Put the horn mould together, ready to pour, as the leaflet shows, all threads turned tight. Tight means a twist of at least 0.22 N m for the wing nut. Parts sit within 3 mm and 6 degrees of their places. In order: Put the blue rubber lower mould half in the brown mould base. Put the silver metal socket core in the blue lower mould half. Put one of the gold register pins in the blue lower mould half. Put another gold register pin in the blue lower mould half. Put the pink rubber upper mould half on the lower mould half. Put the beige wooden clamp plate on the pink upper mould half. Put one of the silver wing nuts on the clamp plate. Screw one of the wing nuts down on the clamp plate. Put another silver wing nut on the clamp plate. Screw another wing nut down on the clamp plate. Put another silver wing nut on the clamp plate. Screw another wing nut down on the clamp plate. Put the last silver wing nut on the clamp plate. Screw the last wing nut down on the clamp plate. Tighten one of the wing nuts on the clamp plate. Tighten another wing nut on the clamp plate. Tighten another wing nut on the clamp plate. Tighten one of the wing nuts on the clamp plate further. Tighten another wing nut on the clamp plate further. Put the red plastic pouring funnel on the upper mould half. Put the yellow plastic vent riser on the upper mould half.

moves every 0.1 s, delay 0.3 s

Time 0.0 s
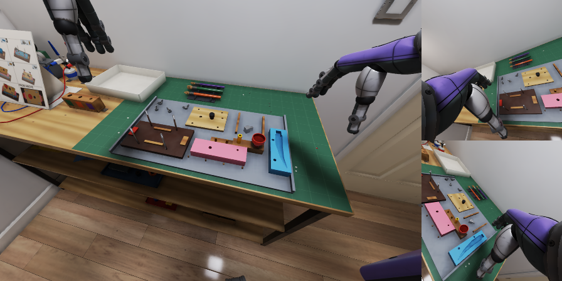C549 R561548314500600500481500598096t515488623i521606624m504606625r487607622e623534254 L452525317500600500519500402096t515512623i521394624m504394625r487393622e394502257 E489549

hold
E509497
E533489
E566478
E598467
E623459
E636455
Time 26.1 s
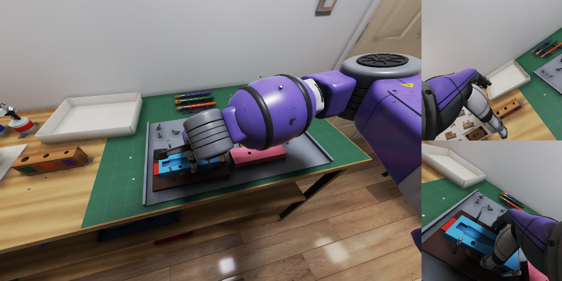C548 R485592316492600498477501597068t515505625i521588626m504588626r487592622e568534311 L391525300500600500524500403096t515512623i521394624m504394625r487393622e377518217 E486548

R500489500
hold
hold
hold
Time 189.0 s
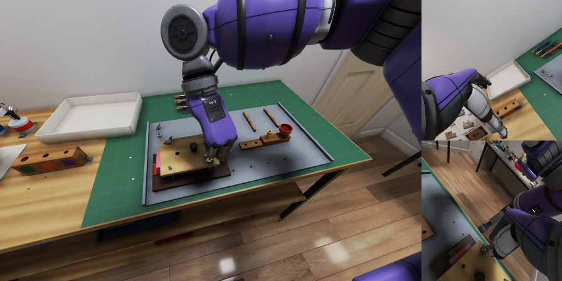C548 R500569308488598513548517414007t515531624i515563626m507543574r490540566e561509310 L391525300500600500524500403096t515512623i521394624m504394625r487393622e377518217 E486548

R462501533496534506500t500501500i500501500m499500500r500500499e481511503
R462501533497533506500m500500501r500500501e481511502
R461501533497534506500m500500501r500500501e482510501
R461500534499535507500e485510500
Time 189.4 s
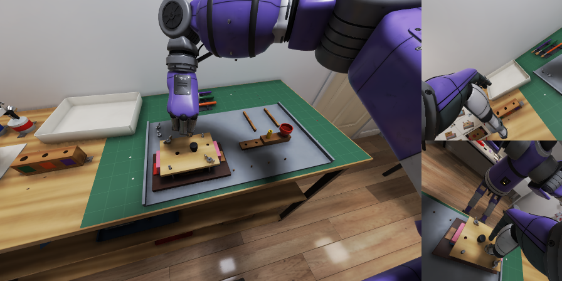C548 R483569323489599509499509400002t515533624i516558625m507543574r490540566e550513312 L391524300500600500524500403096t515512623i521394624m504394625r487393622e377518217 E486548

R462502533500534508500e488512501
R464508531500532508500e489515501
R466518529501531507500e490515501
R472530523501525505500e490516500
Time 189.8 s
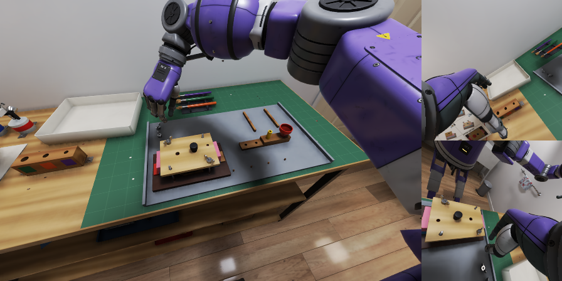C548 R466569337486598511450502414004t515533624i516561625m506543575r490540566e541517313 L391525300500600500524500403096t515512623i521394624m504394625r487393622e377518217 E486548

R483541515501515504500
R491545508501508502500
R497537503502503501500
R499525500
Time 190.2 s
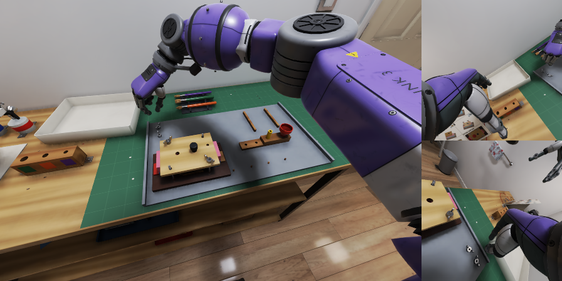C548 R454573348483597517420496440004t515533624i516561625m506543575r490540566e535523313 L391525300500600500524500403096t515512623i521394624m504394625r487393622e377518217 E486548

R500511499
R500503500500500500500
hold
hold
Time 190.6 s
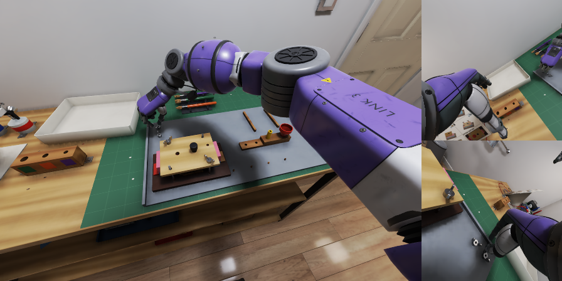C548 R450590351482596520414495449004t515533624i516561625m506543575r490540566e534533312 L391525300500600500524500403096t515512623i521394624m504394625r487393622e377518217 E486548

R500508499
R500516499
R500518500
R500515500
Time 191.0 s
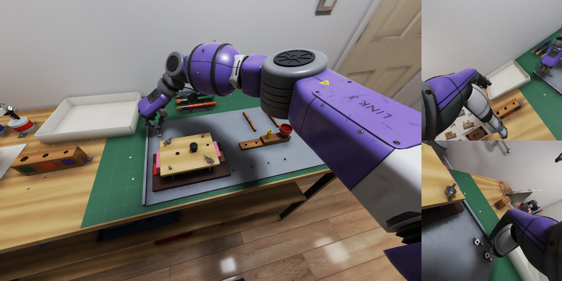C548 R450592352482596520414495449004t515533624i516561625m506543575r490540566e534533312 L391525300500600500524500403096t515512623i521394624m504394625r487393622e377518217 E486548

R500510500
hold
hold
hold
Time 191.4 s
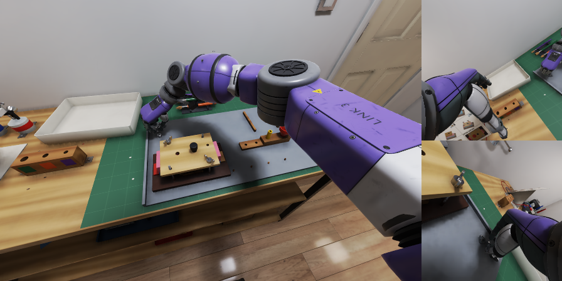C548 R450599351482596520414495449004t515533624i516561625m506543575r490540566e533538312 L391525300500600500524500403096t515512623i521394624m504394625r487393622e377518217 E486548

Rt500506500i500496500
hold
Ri500496500
Rt500505500i501496500
Rt500505500i501496500
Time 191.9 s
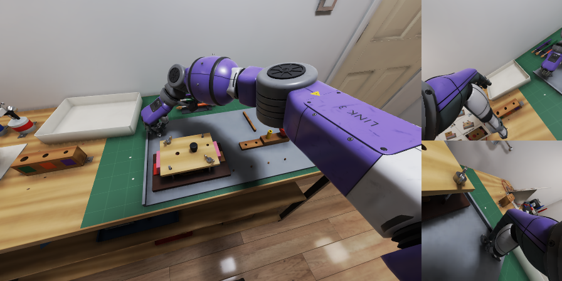C548 R450600351482596520414495449001t515535625i516559625m506543574r490540566e532538312 L391525300500600500524500403096t515512623i521394624m504394625r487393622e377518217 E486548

Ri501495500
Rt500503499i500497499
Rt501507497i501493497m500500498r500500498
Rt502512495i502489495m500500497r500500497
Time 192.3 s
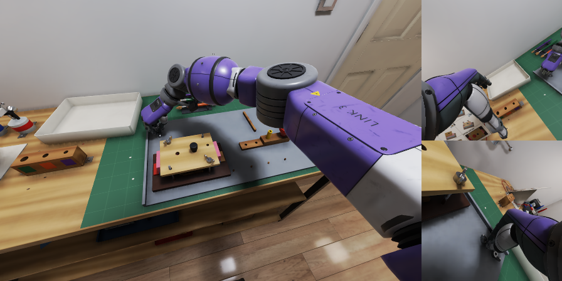C548 R450599351482596520414495449000t515540625i516556626m506543574r490540566e532538312 L391525300500600500524500403096t515512623i521394624m504394625r487393622e377518217 E486548

Rm500500497
Rm500500497r500500497
Rt501511496i501489496m500500497r500500497
Rm500500497
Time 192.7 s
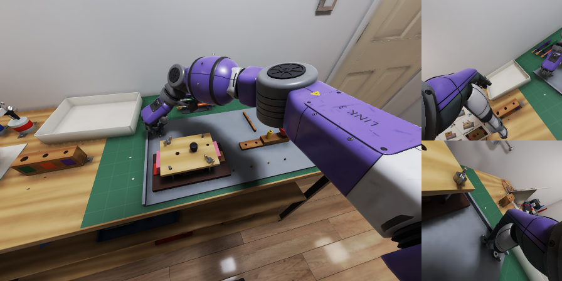C548 R450599351482596520414495449000t515541624i517555625m506543573r490540564e532538312 L391525300500600500524500403096t515512623i521394624m504394625r487393622e377518217 E486548

Rm500500497r500500497
hold
R500497500m500500497r500501497e501494500
R500491500
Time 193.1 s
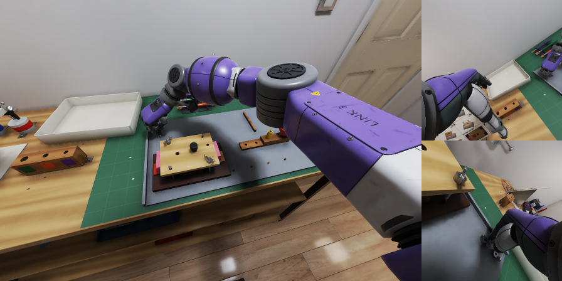C548 R450599351482596520414495449000t515542624i516555625m506544569r490540561e532538312 L391525300500600500524500403096t515512623i521394624m504394625r487393622e377518217 E486548

R500483500m500500497r500501498
R500475500
R501465498
R503456492m500501498r500501499e514471502
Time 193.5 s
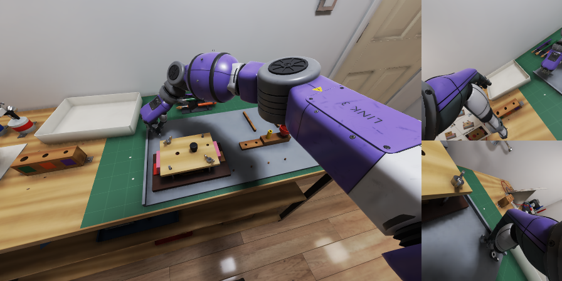C548 R450597351482596520414495449000t515542624i516555625m507544566r490541557e533536312 L391524300500600500524500403096t515512623i521394624m504394625r487393622e377518217 E486548

R508456483499501501500e525467502
R515464471e536470501
R520477460499500502500e543475499
R522488454499500502500e544479495
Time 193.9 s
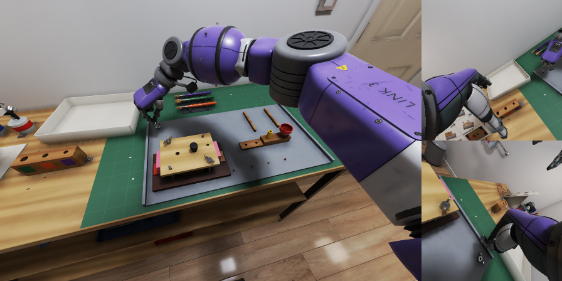C548 R451580349482596520414495449000t515542624i516555625m507544563r490542556e537527313 L391524300500600500524500403096t515512623i521394624m504394625r487393622e377518217 E486548

R523497452498500502500e539484494
R523500453498500502500e536487492
R523500452498500502500e533485490
R524501450498500502500
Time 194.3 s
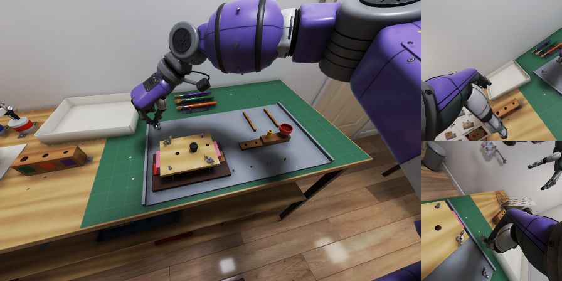C548 R458572334480596520414492450000t515542624i516555625m507545563r490542556e554515312 L391525300500600500524500403096t515512623i521394624m504394625r487393622e377518217 E486548

R520503457
R514508470
R507508483498500500500
R503504493
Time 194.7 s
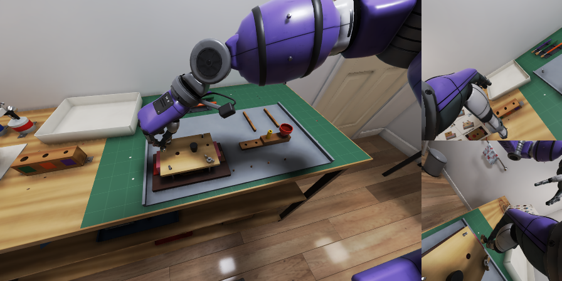C548 R468572313477596518414488451000t515542624i516555625m507545563r490542556e569509308 L391525300500600500524500403096t515512623i521394624m504394625r487393622e377518217 E486548

hold
R500500501500499500500
hold
hold
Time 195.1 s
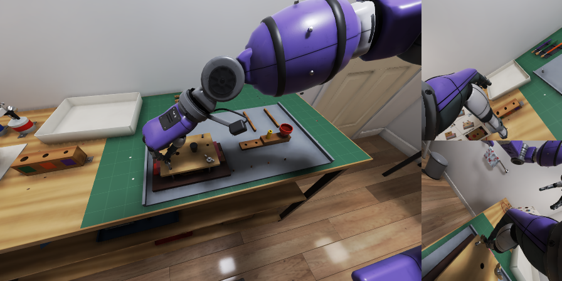C548 R472574304477596516414487451000t515542624i516555625m507545563r490542556e573507306 L391525300500600500524500403096t515512623i521394624m504394625r487393622e377518217 E486548

R499503500500500499500
R499506500e494493500
R499506500501500499500e496494500
R499504500
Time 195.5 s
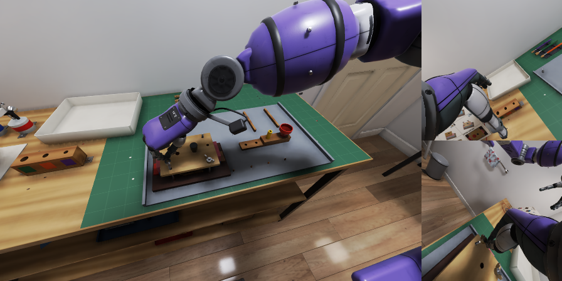C548 R472574304476596516414487451000t515542624i516555625m507545563r490542556e573508306 L391525300500600500524500403096t515512623i521394624m504394625r487393622e377518217 E486548

R500505500
R500506500
R500504500
R500502500
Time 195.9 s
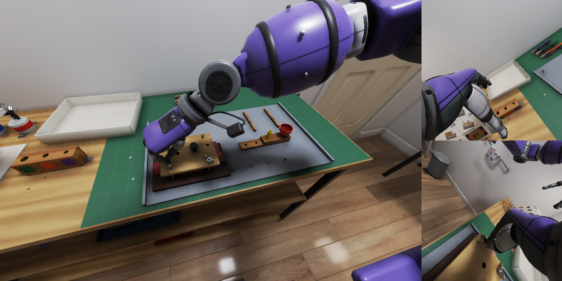C548 R472577304478596517414489450000t515542624i516555625m507545563r490542556e571506307 L391525300500600500524500403096t515512623i521394624m504394625r487393622e377518217 E486548

hold
hold
R500502500
R500504500t503510497r500501500
R500504500
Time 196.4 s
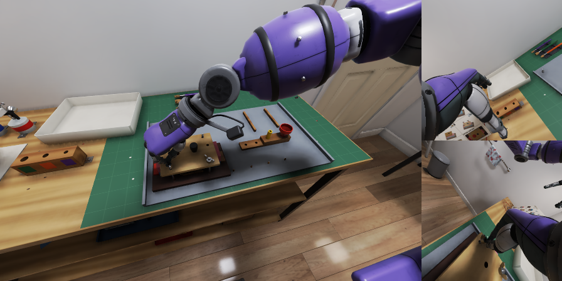C548 R472578304478596517414489450000t515542624i516555625m507545563r490542556e571507307 L391525300500600500524500403096t515512623i521394624m504394625r487393622e377518217 E486548

hold
hold
Rt501508497i501492497
Rt500503499i500497499
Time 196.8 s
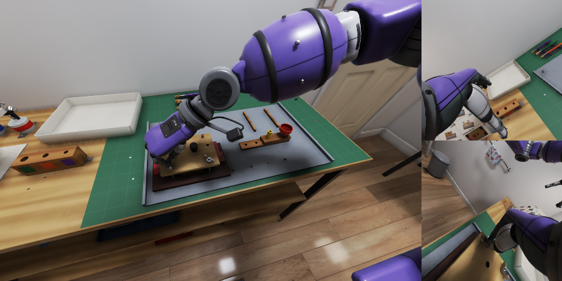C548 R472580304478596517414489450000t516541624i516554625m507545563r490543556e570508307 L391525300500600500524500403096t515512623i521394624m504394625r487393622e377518217 E486548

Rt500499500i500501500
Rt500499500i500501500
Rt500498500i500502500
Rt500498500i500502500
Rt500493500i499506500m500500502r500499501
Rt500488500i499511500r500499505
Rt500484500i499516500m500499507r500497507
Rt499484500i499516500m500499504r500498507
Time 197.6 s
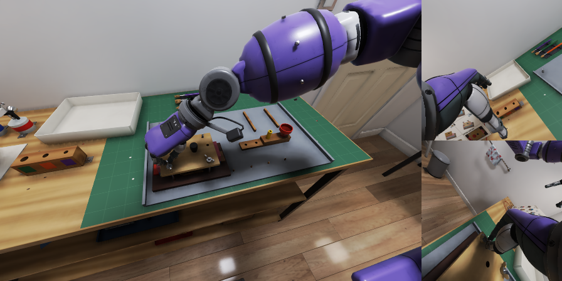C548 R472580305478596517414489450000t516538625i516557625m507545563r490543556e571508307 L391525300500600500524500403096t515512623i521394624m504394625r487393622e377518217 E486548

Ri500510500m500499507r500499505
Rt500494500i500504500m500500506r500500503
hold
hold
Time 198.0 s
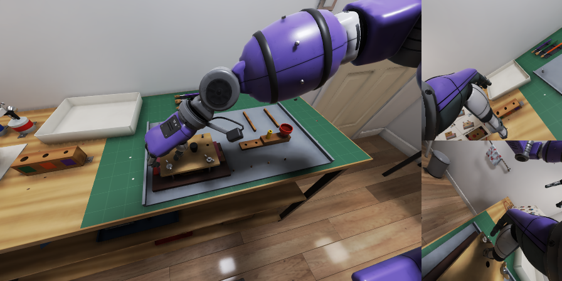C548 R472580304478596517414489450023t515521625i515575625m507544568r490540563e570508307 L391525300500600500524500403096t515512623i521394624m504394625r487393622e377518217 E486548

Rr500500501
hold
hold
hold
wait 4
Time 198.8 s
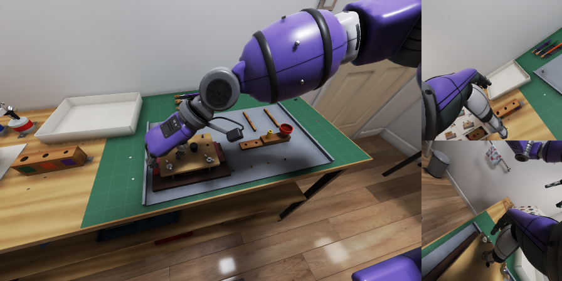C548 R472580304478596517414489450028t515517625i515577625m507544574r490540566e570508307 L391525300500600500524500403096t515512623i521394624m504394625r487393622e377518217 E486548

R500500499500501499500
R499501497499501494500
R498502494498501489500
R496504491497501483500
R494505489496501478500
R494505491496501479500e457482498
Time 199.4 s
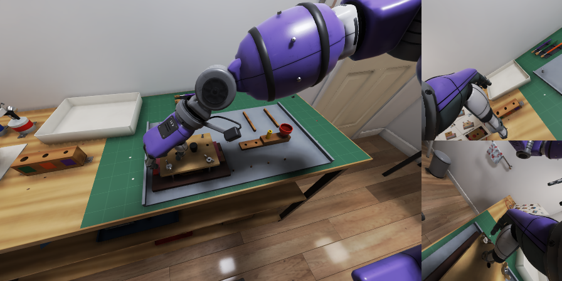C548 R472580303484597516413493451028t515517625i515577625m507544574r490540566e568506307 L391525300500600500524500403096t515512623i521394624m504394625r487393622e377518217 E486548

R494504494497502483500e465489498
R497502497499501491500e480497499
hold
R501499500500500500500
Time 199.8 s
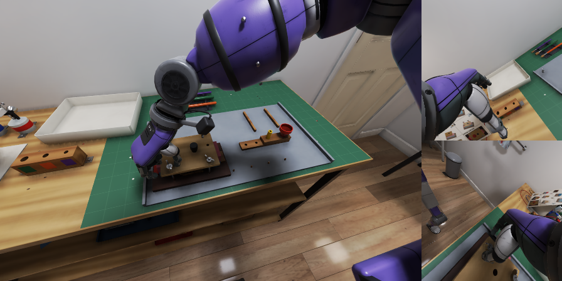C548 R471582299513599511414517453028t515517625i515577625m507544574r490540566e552498307 L391525300500600500524500403096t515512623i521394624m504394625r487393622e377518217 E486548

R500499500
R499500499
R499501494
R499501488
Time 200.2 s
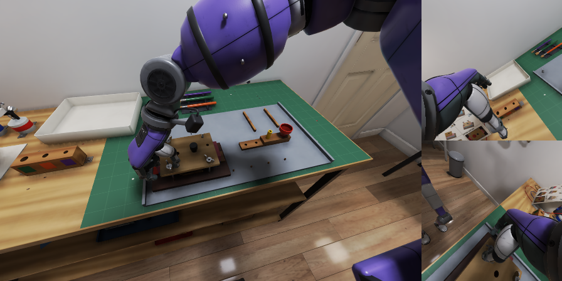C548 R471582299518598510414521453028t515517625i515577625m507544574r490540566e547497307 L391524300500600500524500403096t515512623i521394624m504394625r487393622e377518217 E486548

R495500488
R489500491
R485500495
R485500500
